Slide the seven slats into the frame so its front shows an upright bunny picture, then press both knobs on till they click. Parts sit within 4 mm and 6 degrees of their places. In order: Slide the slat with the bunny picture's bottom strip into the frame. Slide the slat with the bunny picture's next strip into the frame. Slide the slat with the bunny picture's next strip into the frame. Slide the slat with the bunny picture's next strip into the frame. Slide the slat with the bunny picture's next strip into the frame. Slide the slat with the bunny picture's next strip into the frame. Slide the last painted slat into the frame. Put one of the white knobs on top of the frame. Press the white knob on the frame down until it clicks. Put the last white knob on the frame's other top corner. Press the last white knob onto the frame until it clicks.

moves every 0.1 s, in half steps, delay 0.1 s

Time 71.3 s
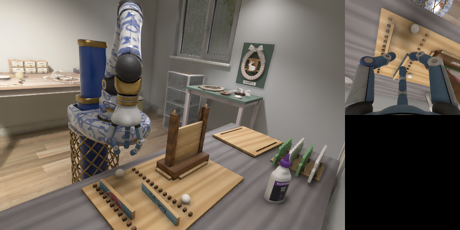C519 R469586387500600501576500565035t500474646i522513646m478513647e459475454

R464570464498478500500
R477560475498486499500
R488546486498492499500
R495530495
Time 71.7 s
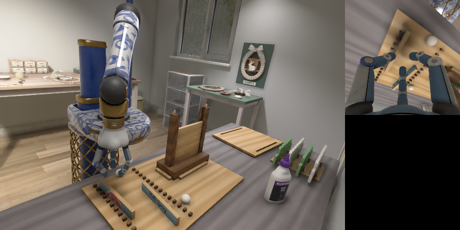C519 R464598383500600500569500572035t500474646i522513646m478513647e459481444

R498516500
R500506500
hold
hold
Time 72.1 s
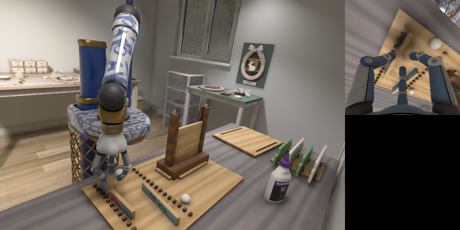C519 R464600382500600500569500572035t500474646i522513646m478513647e460481443

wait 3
R507506494
R514514488
R519524479
R523532476500502502500
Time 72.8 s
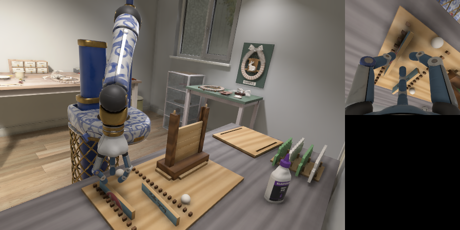C519 R466602381500600500569500572035t500474646i522513646m478513647e461484440

R518540481
R508542492t500502500i498499500m503498500
R501536498t500508500i493496500m508495500
R500526500t500502500i498499499m502498499
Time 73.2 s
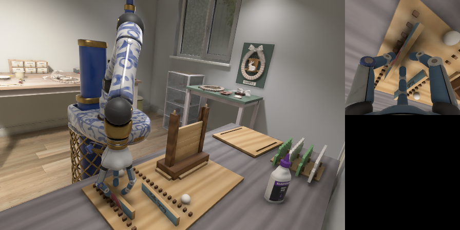C519 R469610378499600501570500572032t500476646i521512647m479512647e464490434

R500514500t500505498i494496497m506496497
Rt500503500i497498500m504498500
Ri498499501m503499501
Rt500502501i499499501m502499501
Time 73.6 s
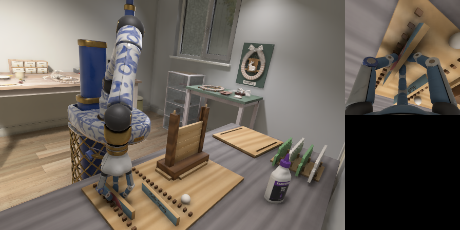C519 R469612377499600500570501572019t500481646i515509646m486509646e464490434

Rm500499500
Rt500504498i495497498m505497497
Rt500507497i491495496m510494495
Rt500509496i489494494m512493494
Rt500509496i492494495m508494495
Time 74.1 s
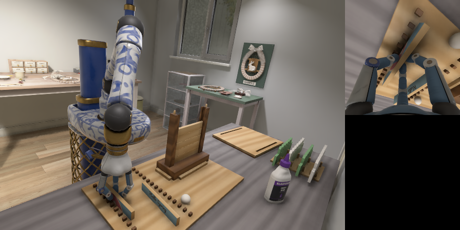C519 R469612377499600500570501572011t500483646i510507645m491507645e464490434

Ri494495497m507494496
hold
hold
R500488502m505494497
